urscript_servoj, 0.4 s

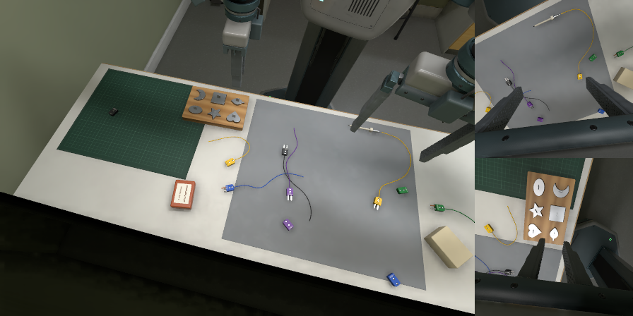R joints 91 41 -78 135 -81 98 166, 427 -164 904, 1 0 -100, -95 -31 0, 36. L joints 85 42 -59 123 -78 115 -97, 480 206 970, 0 0 -100, 0 100 0, 128. Torso joints 585. Base. Camera 828 39 1359, -38 -18 -91, -48 88 3
servoj([1.5842, 0.7198, -1.3671, 2.3516, -1.4221, 1.7144, 2.8980]) # right
rq_move(183) # right
servoj([1.4768, 0.7267, -1.0368, 2.1552, -1.3605, 2.0005, -1.6869]) # left
rq_move(0) # left
set_torso([0.585])
set_base([0.000, 0.000, 0.0000])

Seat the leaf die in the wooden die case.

servoj([1.6629, 0.7201, -1.3920, 2.3348, -1.3584, 1.6960, 2.8893]) # right
servoj([1.4760, 0.7270, -1.0368, 2.1552, -1.3613, 2.0000, -1.6877]) # left
set_base([0.000, 0.000, -0.0003])
